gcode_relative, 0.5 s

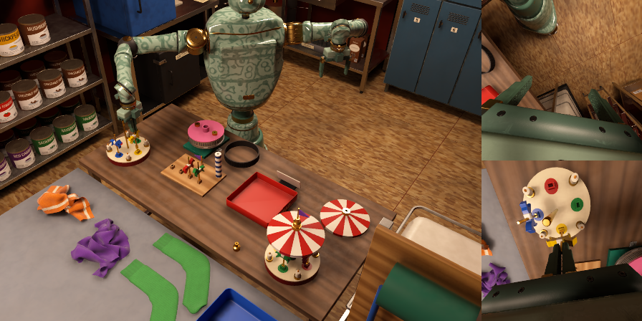R 343 -576 169, -1 0 -100, -72 69 0, 5. L 327 357 342, 0 0 -100, 0 100 0, 110. Base. Camera 1998 -425 1352, -74 15 -65, 20 98 1

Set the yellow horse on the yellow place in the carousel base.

T1 G91 G1 X0.9 Y1.0 Z-5.3 A0.0 B0.0 C0.0 S0.0
